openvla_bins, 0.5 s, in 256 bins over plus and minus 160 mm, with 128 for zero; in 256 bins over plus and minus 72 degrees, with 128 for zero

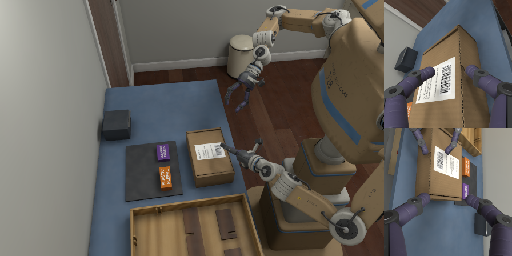R 167 -92 1223, -51 86 1, -69 -40 -61, 50, tips 0 -34 146, 0 33 147. L 141 76 1190, -55 -31 77, 70 32 63, 43, tips 0 33 146, 0 -26 146. Base. Camera 1041, 0 -66 -75

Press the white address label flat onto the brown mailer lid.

128 128 128 128 128 128 102 128 128 128 128 128 128 126 143 54 133 143 106 121 128 130 128 128 124 128 128 128 128
